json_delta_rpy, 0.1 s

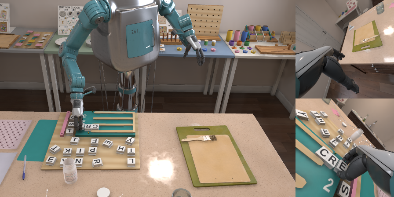R 217 -486 51, 0 0 -100, 78 -63 0, 33, tips 15 23 124, 21 70 125, 4 71 126. L 368 180 290, 0 0 -100, -100 0 0, 96, tips 15 12 123, 21 -106 124, 4 -106 125. Base. Camera 1261 -1027 960, -60 59 -54, 67 74 5

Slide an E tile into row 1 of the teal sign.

{"right": {"position": {"x": 1.5, "y": 1.6, "z": -2.0}, "rotation": {"roll": 0.0, "pitch": 0.0, "yaw": 0.2}, "grip": 0.18, "thumb": {"thumb_x": 0.0, "thumb_y": 1.2, "thumb_z": -0.5}, "index": {"index_x": -0.9, "index_y": -1.0, "index_z": -0.4}}}
